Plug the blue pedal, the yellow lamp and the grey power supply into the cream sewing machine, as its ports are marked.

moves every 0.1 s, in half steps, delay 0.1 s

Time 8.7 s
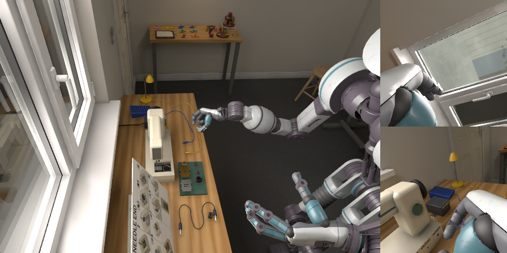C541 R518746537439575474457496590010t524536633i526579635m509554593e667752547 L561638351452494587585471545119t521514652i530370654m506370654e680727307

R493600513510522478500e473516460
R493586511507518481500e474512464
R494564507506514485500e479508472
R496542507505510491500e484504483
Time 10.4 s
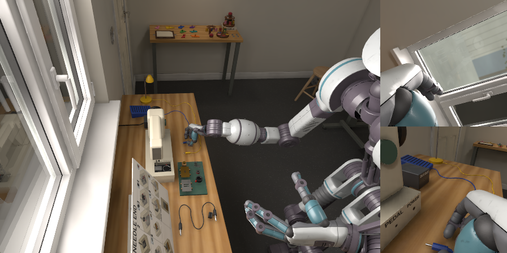C541 R509782548458591493474495596011t524536633i526580635m509554593e652755537 L561639351452494587585471545119t521514652i530370654m506370654e680727307

R502518501
hold
hold
R500504500
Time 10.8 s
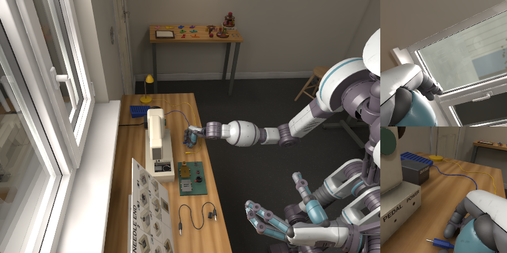C541 R508785548458590493474495597011t525536633i526580635m509554593e652755537 L561639351452493587585471545119t521514652i530370654m506370654e680727307

R500506500t499501500
R500510500
hold
R499510502t498500501
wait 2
Rt499502501i500497500
Rt499504501i500495500
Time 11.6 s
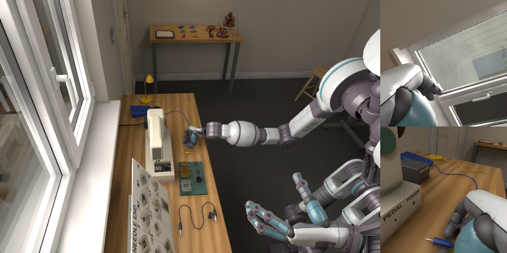C541 R508786548458590493474496597010t525536632i526580635m509554593e653755537 L561639351452493587585471545119t521514652i530370654m506370654e680727307

Ri500495500
Ri501495500
Ri501495500
Rt498502501i500495500
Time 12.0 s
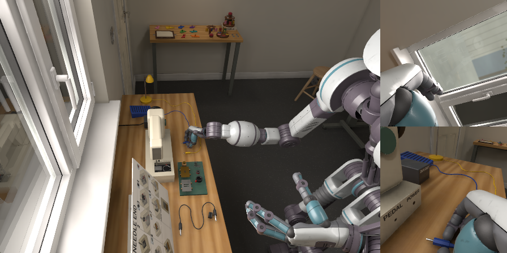C541 R509786548458590493474496597005t526539633i527574635m509554593e653755537 L561639351452493587585471545119t521514652i530370654m506370654e680727307

Rt498503501i500495500
Rt498504500i500495500
Ri500498500
Rt499501500i501498499
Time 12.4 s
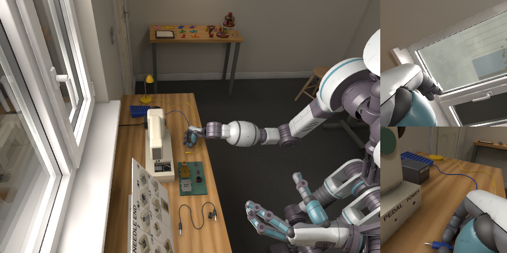C541 R508786548458590493474496597000t526541633i527569636m509554593e653755537 L561639351452493587585471545119t521514652i530370654m506370654e680727307

Rt499504498i501496497m500500497
Rt499507497i501493495m500499496
R499502502i501493496m500500496
R499486502t499508498i501493497m500500496
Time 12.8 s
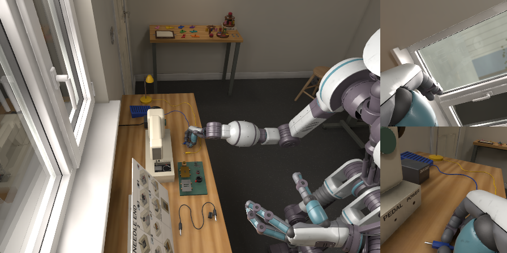C541 R508786548458590493474495597000t526541632i528568635m509554590e653755537 L561639351452493587585471545119t521514652i530370654m506370654e680727307

R496470501502506499500m500500496
R494454498502514499500t500507498m500500496
R488458491501520498500t500506498i501494498m500500496
R477474484499520498500t500507497i501493497m500500496
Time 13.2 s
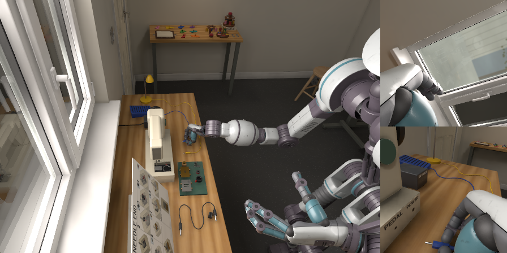C541 R508781548458591496479495598000t525542633i527568635m509554585e650755535 L561638351452494587585471545119t521514652i530370654m506370654e680727307

R472488480501518498500t501508496m500500496e452496469
R476496483501514498500t501505497i501495497m500500497
R484498492500508500500t501503498i501497498m500501498
Rt500503498
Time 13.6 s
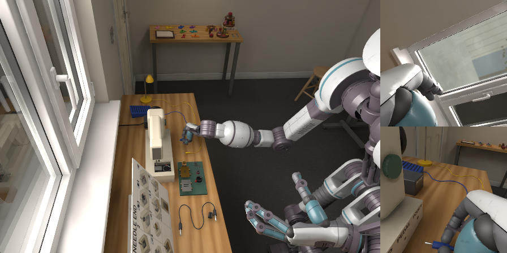C541 R503777545458591501491495599000t525542633i527567636m509554580e641755529 L561638351452494587585471545119t521514652i530370654m506370654e680727307

hold
R501500498
hold
hold
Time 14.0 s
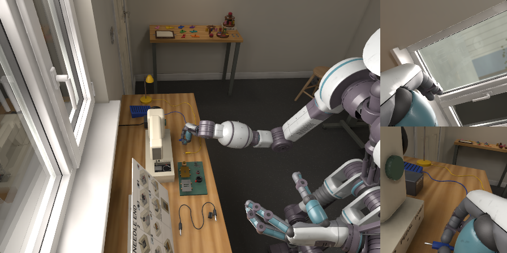C541 R502777545458591501492495600000t525541633i528568635m509555579e640754528 L561638351452493587585471545119t521514652i530370654m506370654e680727307

hold
R499502502
hold
hold
hold
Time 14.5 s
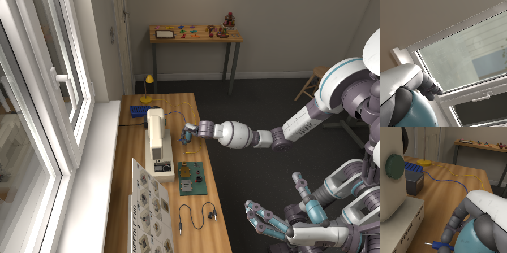C541 R502777545458591501492495600000t525541633i528568635m509555579e640754528 L561638351452494587585471545119t521514652i530370654m506370654e680727307

R487508501500506500500
R475516502499510502500
R469518500499510502500
R471514499501508502500
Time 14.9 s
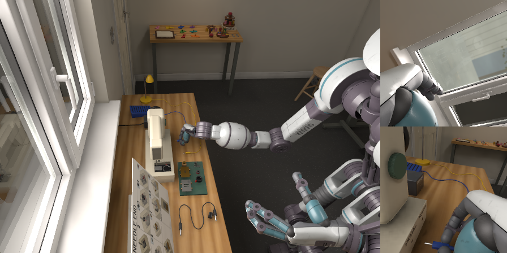C541 R499779545458591502497496600000t525541633i528568635m509555579e637754526 L561638351452494587585471545119t521514652i530370654m506370654e680727307

R476506498
R480502497
R482500499
R482500497
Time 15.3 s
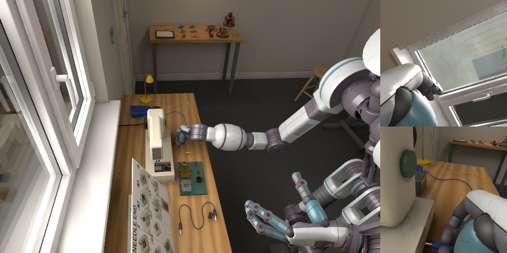C541 R494780545457590504499495600000t525541633i528568635m509555579e632753523 L561638351452494587585471545119t521514652i530370654m506370654e680727307

hold
Rt502504499i500497499
R498500499
hold
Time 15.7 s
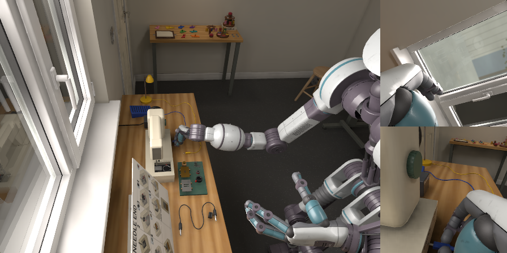C541 R492781545457590504499495600000t525542633i528568636m509555579e630752522 L561638351452494587585471545119t521514652i530370654m506370654e680727307

Rt502505498
Rt502509496i502492496m500500502
R498500499499502502500t503515493i503487492
R494500498499510502500t503521489i504481487m500500501
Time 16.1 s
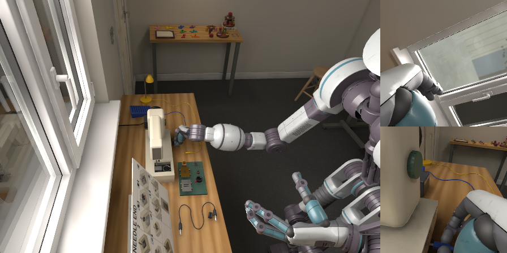C541 R492781545457590504499495600000t525542633i528568636m509555580e630752522 L561638351452494587585471545119t521514652i530370654m506370654e680727307

R486502496499520502500t503523487i503478485m500500499
R481502495500520500500t504525486i503477483
R478504498m500501498
R475502500500504500500
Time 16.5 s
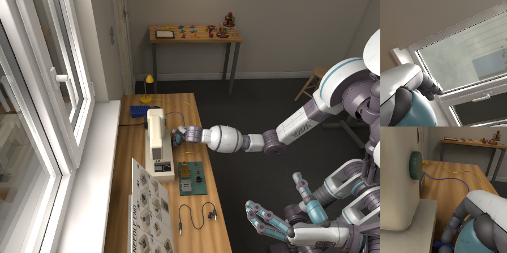C541 R491781544456590508510496599000t523543632i527568636m509555580e626752517 L561638351452493587585471545119t521514652i530370654m506370654e680727307

R473504501t505524487e473488499
R477504500e479490501
Re484492500
hold
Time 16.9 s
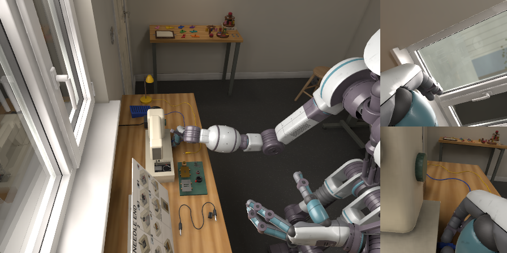C541 R489781544456589509510496599000t520544632i527568636m509556579e623751517 L562638351452493587585472545119t521514652i530370654m506370654e680727307

hold
R492502500501498498500
R498502501501494498500
R500500500500494500500
R502500501500494500500 L498502499
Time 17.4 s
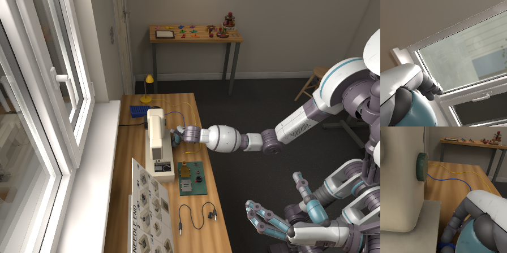C541 R489781544456590508508496600000t520544632i527568636m509556579e624751518 L561638351452493587585471545119t521514652i530370654m506370654e680727307

hold
R500500500
hold
hold
Rt503512494i503487492
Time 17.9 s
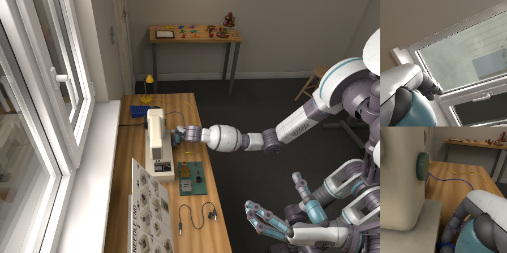C541 R489781544456590506505495600000t521544633i527568636m509556579e625751519 L561639351452494587585471545119t521514652i530370654m506370654e680727307

Rt499500500i500499500
Rt499499500i499501500
hold
Rt500499500i499501500
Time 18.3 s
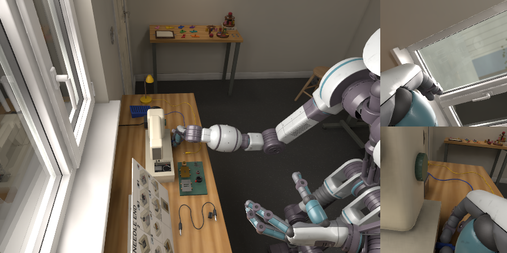C541 R489780544456590506505496600000t521543633i528569637m509556579e625751519 L561638351452494587585471545119t521514652i530370654m506370654e680727307

Rt500498500i499501500
Rt501494500i499505500m500500501
Rt501492500i498512499m500499506
Rt502493500i498513498m500500507
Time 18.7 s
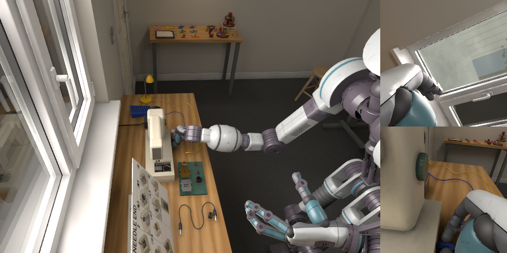C541 R489781544456590506506496600005t522539633i527573637m509556579e625751519 L561639351452494587585471545119t521514652i530370654m506370654e680727307

Rt502497500i499506499m500500507
Rt502500501m500500507
Rt501502500i500498500m500499506
Rm500499505
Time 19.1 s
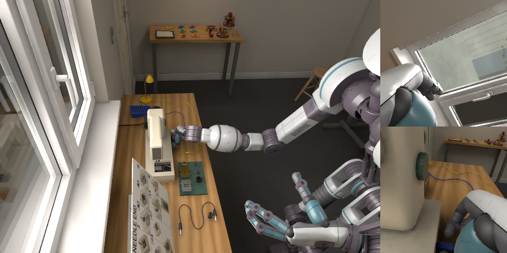C541 R489781544456590506506496600013t524534633i526582635m509555589e625751519 L561639351452494587585471545119t521514652i530370654m506370654e680727307

Rt500501500
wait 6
R500498500
hold
hold
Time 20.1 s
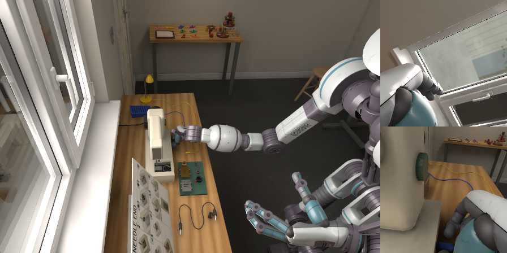C541 R489780544456590506506495600011t524536633i526581635m509554593e625751519 L561639351452494587585471545119t521514652i530370654m506370654e680727307

hold
R508484500
R520468503
R536456505500498500500
R547456502499494502500
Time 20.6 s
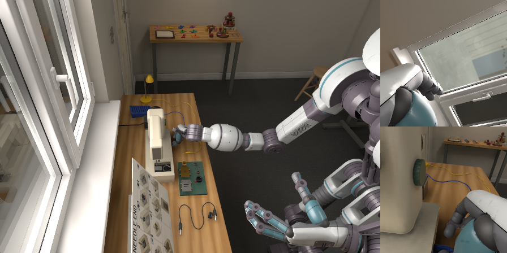C541 R491777544456590507506495600011t524536633i526581635m509554593e627752520 L561639351452494587585471545119t521514652i530370654m506370654e680727307

R556470484499494502500e554518516
R562490463501492502500
R568508439501492502500
R573514426499492504500
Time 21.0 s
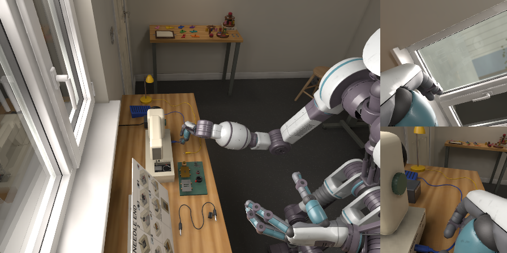C541 R502771541454589505501495600011t524536633i526581635m509554593e637755522 L561639351452494587585471545119t521514652i530370654m506370654e680727307

R571514426499492504500e575522483
R563512436499492504500e564514492
R543510456499494502500e542506505
R526508472e521500514
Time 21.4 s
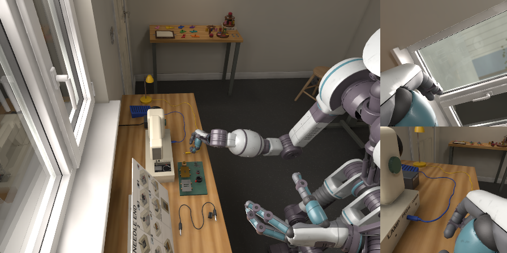C541 R516773526452587502495495600011t524536633i526581635m509554593e652760519 L561639351452493587585471545119t521514652i530370654m506370654e680727307

hold
R503502497
hold
hold
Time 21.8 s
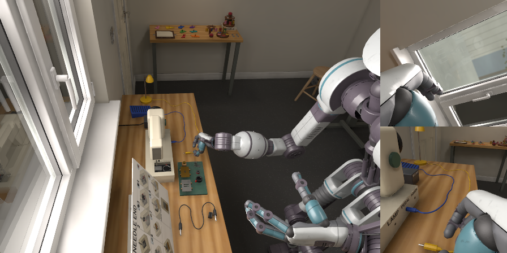C541 R519774522451587501494495600011t524536633i526581635m509554593e655760521 L561639351452494587585471545119t521514652i530370654m506370654e680727307

R488510505501500496500
R476522512502500494500
R467532516503500490500
R469536517501500490500
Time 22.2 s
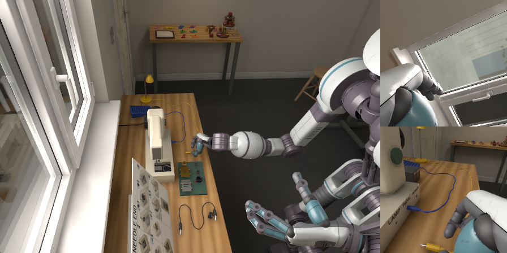C541 R516777524454589502494495600011t524536633i526581635m509554593e653759521 L561639351452494587585471545119t521514652i530370654m506370654e680727307

R478532513
R490530506501500498500
R498526501e501500504
R500522500
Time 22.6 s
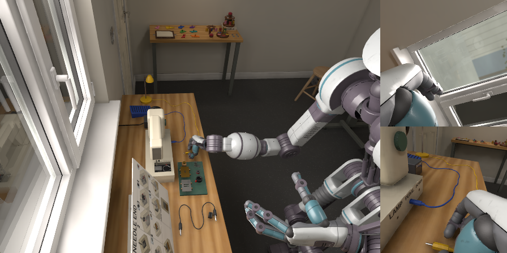C541 R513784526458591502494495600011t524536633i526581635m509554593e648759520 L561639351452494587585471545119t521514652i530370654m506370654e680727307

R500514500
hold
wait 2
Rt500501501i501497500
Rt500503500i501495500
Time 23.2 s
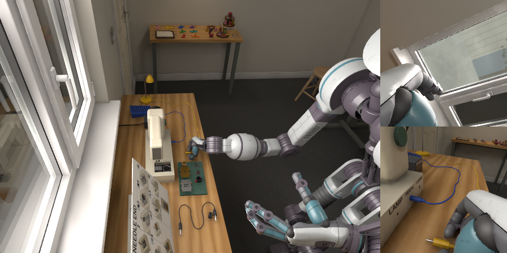C541 R513786526457590502494495600011t524536633i526581635m509554593e649759521 L561639351452493587585471545119t521514652i530370654m506370654e680727307

hold
Ri500495500
Rt499502501i500495500
Rt499502501i500495500
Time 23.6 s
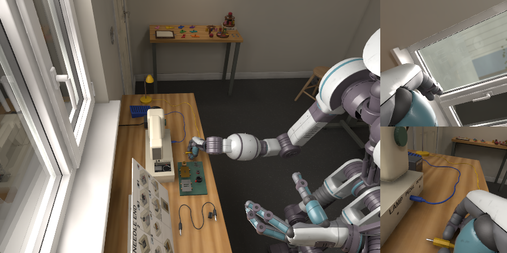C541 R513786526457590502494495600006t525539632i527575635m509554593e649759520 L561639351452493587585471545119t521514652i530370654m506370654e680727307

Rt499503501i500495500
Rt500504500i501495500
Rt500504500i501495500
Rt499500500i500499499
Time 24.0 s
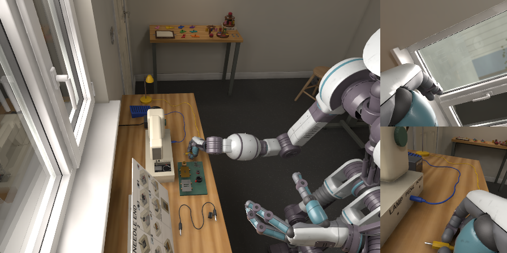C541 R513786526457590502494495600000t525541633i527569636m509554593e649759520 L561639351452493587585471545119t521514652i530370654m506370654e680727307

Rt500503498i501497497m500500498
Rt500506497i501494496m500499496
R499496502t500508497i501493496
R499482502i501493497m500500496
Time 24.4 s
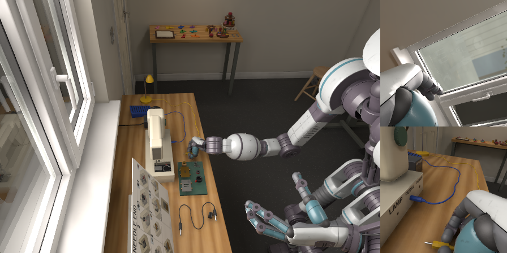C541 R513786526457590502494495600000t525542632i528568635m509554591e649759520 L561639351452493587585471545119t521514652i530370654m506370654e680727307

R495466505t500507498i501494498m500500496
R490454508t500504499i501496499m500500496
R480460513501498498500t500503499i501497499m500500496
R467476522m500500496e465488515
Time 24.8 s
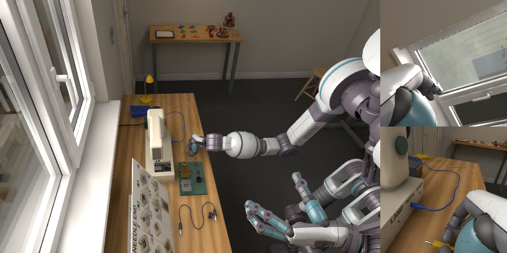C541 R512780527457590502494495600000t524543633i527568636m509554586e647758521 L561638351452493587585471545119t521514652i530370654m506370654e680727307

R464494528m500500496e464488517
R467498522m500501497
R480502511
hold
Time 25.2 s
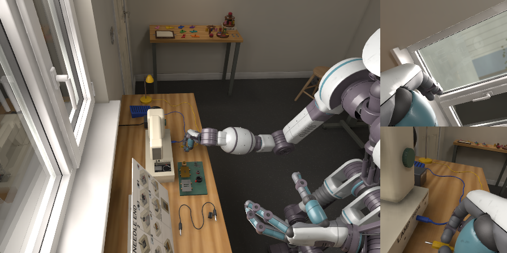C541 R505777532459591502493495600000t524542633i528568636m509554581e640756523 L561639351452494587585471545119t521514652i530370654m506370654e680727307

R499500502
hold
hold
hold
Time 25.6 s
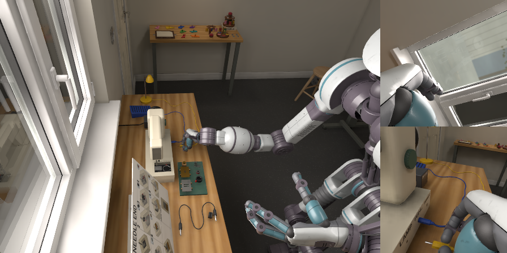C541 R504777532458591502493495600000t524542633i528568636m509555580e639756523 L561639351452494587585471545119t521514652i530370654m506370654e680727307

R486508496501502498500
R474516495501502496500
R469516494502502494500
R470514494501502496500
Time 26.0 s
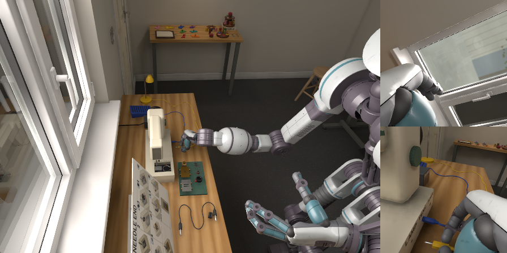C541 R501779532460592503494494600000t524542633i528568636m509555580e636755522 L561638351452494587585471545119t521514652i530370654m506370654e680727307

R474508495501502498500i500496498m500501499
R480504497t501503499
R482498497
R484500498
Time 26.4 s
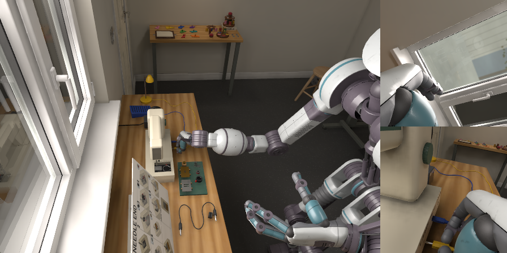C541 R496781531461592504495494600000t525542633i527568636m509556579e631754519 L561639351452494587585471545119t521514652i530370654m506370654e680727307

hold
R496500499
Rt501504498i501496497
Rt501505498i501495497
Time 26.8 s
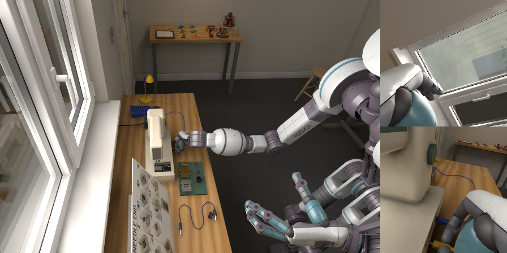C541 R494781531461592504495494600000t525542633i527568636m509556579e629753519 L561639351452494587585471545119t521514652i530370654m506370654e680727307

Rt501506498i501494497
Rt501508496i502492495
R498500499500502500500t502515493i503485491m500499501
R496500499500504500500t503523487i505478484
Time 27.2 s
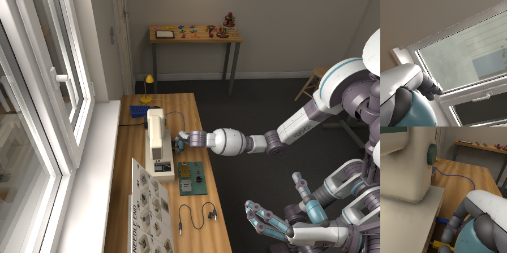C541 R494781531461592504495494600000t525543633i528568636m509556579e629753519 L561639351452494587585471545119t521514652i530370654m506370654e680727307

R490502497499512502500t504524486i505477483
R485502496499520502500t504525486i505475483m500501499e469490475
R480504497500516500500
R475502500500508500500
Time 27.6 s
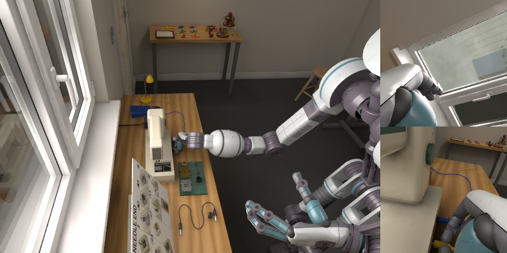C541 R492781530461592507505494600000t523544633i527568637m509556579e625752515 L561638351452493587585471545119t521514652i530370654m506370654e680727307

R475504500i506475481e473488501
R475504500e475486510
R477504500e479488509
hold
